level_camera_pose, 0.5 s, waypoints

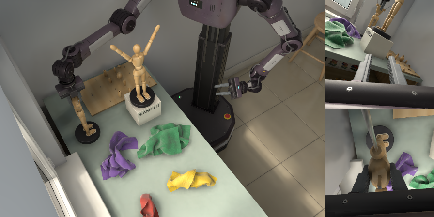R -408 1176 881, 0 100 0, 84 0 54, 33. L 269 1366 1084, -97 -12 -21, -14 -43 89, 30. Base. Camera 2207, -1 82 58, 100 2 0
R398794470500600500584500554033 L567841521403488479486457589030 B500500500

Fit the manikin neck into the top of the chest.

R398793470500600500584500554048
